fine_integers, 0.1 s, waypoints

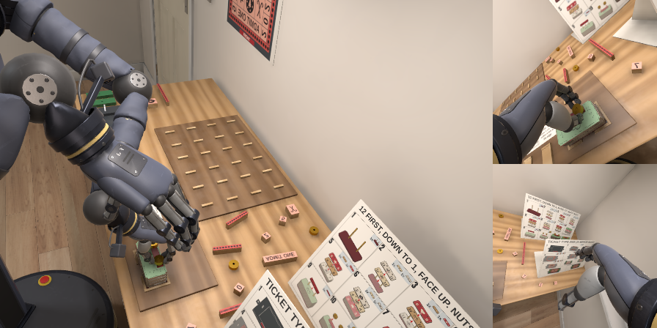R 572 -214 466, 0 0 -100, 100 0 0, 96, tips 15 -12 123, 21 106 124, 4 106 125, -13 107 122, -28 104 102. L 486 -2 74, 0 0 -100, -86 -51 0, 16, tips 15 -32 124, 24 -64 125, 6 -62 124, -9 -40 59, -21 -40 53. Base. Camera 730 -554 882, -8 77 -64, 98 18 10
57190,-21409,46635,-22205,-22214,0,9600,1497,-1205,12306,2111,10566,12424,396,10633,12532,-1253,10669,12162,-2813,10436,10222,48584,-189,7436,-27262,15535,7,1615,1549,-3171,12376,2418,-6391,12517,564,-6180,12433,-946,-4020,5900,-2123,-3999,5345,0,0,0

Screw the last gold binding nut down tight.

57201,-21415,46608,-22214,-22213,7,9600,1492,-1200,12307,2112,10562,12425,393,10631,12533,-1256,10666,12164,-2815,10434,10224,48629,-189,7514,-25270,18744,-44,143,1546,-4169,12077,2301,-5801,12318,628,-5883,12338,-951,-4024,5750,-2114,-4071,5204,0,16,-2
